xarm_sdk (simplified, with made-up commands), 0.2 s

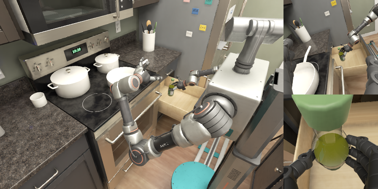R 560 -511 700, 76 1 -65, 1 -100 0, 54, tips 0 -34 145, 23 34 147, 0 37 146, -23 34 147. L 480 39 1187, 13 -98 -17, -91 -5 -42, 126, tips 0 76 145, 23 -74 147, 0 -74 147, -23 -74 147. Base. Camera 41 738 1657, 46 -64 -62, -81 -58 0
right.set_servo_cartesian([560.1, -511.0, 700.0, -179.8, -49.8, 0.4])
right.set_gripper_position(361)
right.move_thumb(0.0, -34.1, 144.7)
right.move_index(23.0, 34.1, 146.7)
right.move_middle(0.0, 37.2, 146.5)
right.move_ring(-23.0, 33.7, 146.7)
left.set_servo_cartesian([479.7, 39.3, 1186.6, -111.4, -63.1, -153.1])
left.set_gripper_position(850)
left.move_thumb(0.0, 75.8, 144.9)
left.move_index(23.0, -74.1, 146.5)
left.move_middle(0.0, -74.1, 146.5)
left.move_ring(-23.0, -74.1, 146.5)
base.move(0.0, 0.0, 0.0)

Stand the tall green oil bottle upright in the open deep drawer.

right.set_servo_cartesian([559.4, -511.8, 650.0, -180.0, -49.9, 0.3])
right.set_gripper_position(263)
right.move_thumb(0.0, -14.2, 139.8)
right.move_index(23.0, 21.9, 144.7)
right.move_middle(0.0, 28.1, 145.3)
right.move_ring(-23.0, 21.5, 144.5)
left.set_servo_cartesian([479.0, 40.0, 1186.9, -111.3, -63.2, -153.3])
